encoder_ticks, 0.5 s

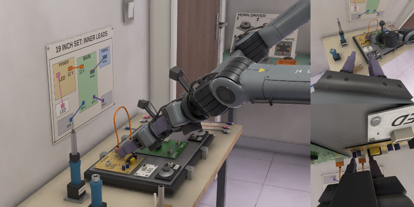R joints 52 -7 -94 49 0 -60 -84, 637 89 73, 79 -7 -60, 9 100 0, 40. L joints -34 69 17 124 -32 -2 -119, 446 317 251, 63 -52 -57, -64 -77 0, 40. Torso joints 469. Base. Camera 169 1344 645, 27 -91 -30, -96 -28 0
2638,1974,980,2606,2053,1369,1096,40,1660,2834,2244,3460,1680,2027,691,40,469,0,0,2048

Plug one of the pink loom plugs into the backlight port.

2579,2193,1156,3077,1999,1210,1056,40,1659,2833,2243,3460,1681,2027,690,40,469,0,0,2048
